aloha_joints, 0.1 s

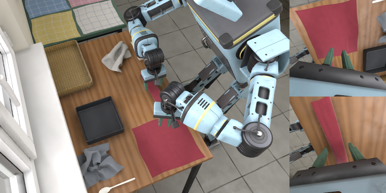R joints 94 17 -81 109 68 -98 0, 402 -12 44, -1 1 -100, 100 -2 -1, 66. L joints 111 54 -82 118 83 -91 -53, 469 243 133, 8 -1 -100, 90 -43 8, 26. Torso joints 379. Base. Camera 769 722 1148, -23 -52 -83, -92 40 0
[1.939, 0.946, -1.435, 2.054, 1.442, -1.585, -0.923, 0.23, 1.646, 0.289, -1.416, 1.899, 1.192, -1.715, -0.003, 0.60, 0.379, 0.000, 0.000, 0.000]

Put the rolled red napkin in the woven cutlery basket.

[1.939, 0.946, -1.435, 2.054, 1.441, -1.585, -0.922, 0.23, 1.629, 0.293, -1.436, 1.892, 1.168, -1.693, -0.034, 0.58, 0.379, 0.000, 0.000, 0.000]
